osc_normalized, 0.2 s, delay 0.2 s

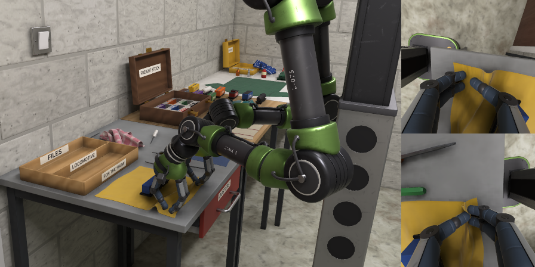R 326 -52 814, 1 0 -100, -100 3 -1, 0, tips 0 -6 141, 12 7 143, -12 7 143. L 330 138 816, 0 0 -100, 100 5 0, 7, tips 0 12 144, 12 -12 146, -12 -12 146. Base. Camera -102 1063 1381, 34 -88 -33, -93 -37 5

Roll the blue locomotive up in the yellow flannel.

[0.013, 0.002, 0.001, 0.000, 0.000, 0.000, 1.00, 0.000, 0.000, 0.000, 0.000, -0.009, 0.001, 0.000, -0.007, 0.001, 0.014, 0.003, 0.007, 0.000, 0.000, 0.000, 1.00, 0.000, -0.008, 0.002, 0.000, 0.014, 0.002, 0.000, 0.009, 0.002, 0.000, 0.000, 0.000]
